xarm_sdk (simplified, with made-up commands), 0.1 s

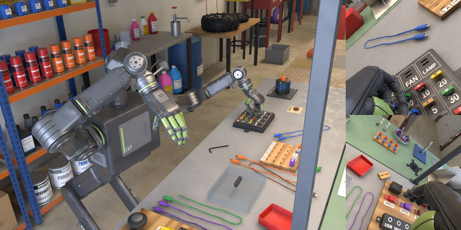R 420 -143 1185, 0 0 -100, 100 0 0, 96, tips 15 -12 123, 21 106 124, 4 106 125, -13 107 122, -28 104 102. L 287 626 900, -7 -2 -100, -98 -16 8, 0, tips 17 -38 106, 20 -50 107, 7 -44 68, -10 -41 60, -21 -40 55. Base. Camera 1031 -796 1676, -61 67 -44, 76 65 -5
right.set_servo_cartesian([419.8, -143.3, 1184.9, -180.0, 0.0, 89.9])
right.set_gripper_position(850)
right.move_thumb(15.0, -12.0, 123.1)
right.move_index(21.1, 105.6, 124.2)
right.move_middle(4.0, 106.3, 125.3)
right.move_ring(-12.5, 106.7, 121.6)
right.move_little(-28.1, 104.4, 102.2)
left.set_servo_cartesian([286.6, 626.4, 900.1, 175.7, -0.2, -81.0])
left.set_gripper_position(0)
left.move_thumb(17.1, -38.4, 105.7)
left.move_index(20.1, -50.5, 106.7)
left.move_middle(6.6, -44.1, 67.9)
left.move_ring(-9.8, -41.3, 60.1)
left.move_little(-21.1, -39.9, 54.9)
base.move(0.0, 0.0, 0.0)

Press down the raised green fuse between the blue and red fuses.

right.set_servo_cartesian([419.5, -142.3, 1184.8, -180.0, 0.2, 89.9])
right.move_thumb(14.9, -12.0, 123.1)
left.set_servo_cartesian([285.2, 627.7, 889.1, 175.0, -0.2, -81.0])
left.move_thumb(18.0, -39.7, 105.5)
left.move_index(20.1, -49.7, 106.5)
left.move_middle(6.6, -44.2, 67.2)
left.move_ring(-9.9, -41.2, 59.8)
left.move_little(-20.7, -40.0, 55.1)
